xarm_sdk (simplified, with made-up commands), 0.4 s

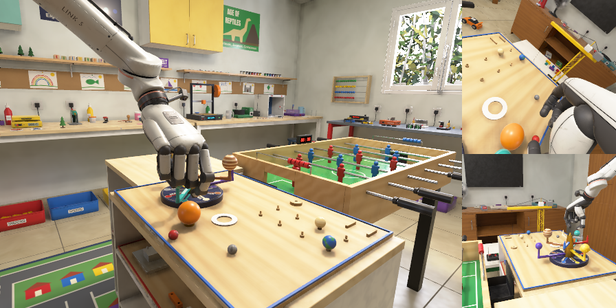R 546 -132 885, 1 7 -100, 23 -97 -6, 33, tips 22 29 160, 22 104 161, 9 62 105, -14 57 94, -30 55 85. Base. Camera 292 -677 1101, 56 80 -21, 82 -57 2
arm.set_servo_cartesian([545.6, -131.6, 885.4, -176.4, -1.2, 13.4])
arm.set_gripper_position(203)
arm.move_thumb(22.3, 28.9, 159.5)
arm.move_index(22.3, 103.6, 160.5)
arm.move_middle(9.0, 61.9, 104.9)
arm.move_ring(-14.2, 57.4, 93.7)
arm.move_little(-30.2, 55.1, 84.7)
base.move(0.0, 0.0, 0.0)

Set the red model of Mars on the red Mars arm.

arm.set_servo_cartesian([508.0, -151.4, 824.1, -179.9, -0.1, 7.1])
arm.set_gripper_position(204)
arm.move_thumb(21.8, 28.6, 159.9)
arm.move_index(22.3, 103.5, 161.3)
arm.move_middle(9.0, 62.0, 104.4)
arm.move_ring(-14.3, 57.6, 93.6)
arm.move_little(-29.8, 55.1, 84.5)
base.move(0.1, -0.2, 0.0)
